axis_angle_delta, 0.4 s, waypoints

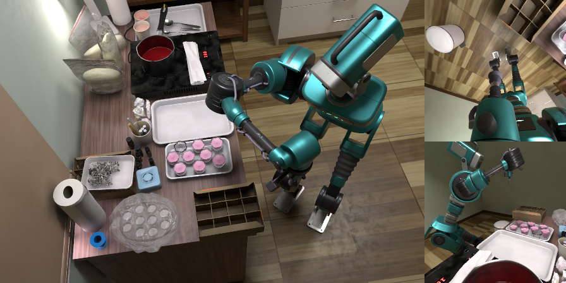R 410 10 253, 0 0 -100, -3 -100 0, 40. Camera 893 135 1221, -41 -34 -84, -56 83 -6

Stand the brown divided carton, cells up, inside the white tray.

position: 6.1 -10.9 -9.0; rotation: 0.03 0.01 -1.00 7.9
